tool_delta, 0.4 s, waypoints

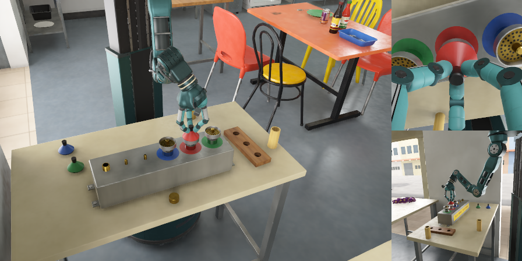R 4 644 895, 0 100 0, -94 0 33, 13, tips 0 -15 151, 13 7 152, -13 8 152. Base. Camera 831, 2 59 81, 100 -3 0

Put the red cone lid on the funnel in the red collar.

R499501488500500500506t500497500i502501500m498501500 B500500500
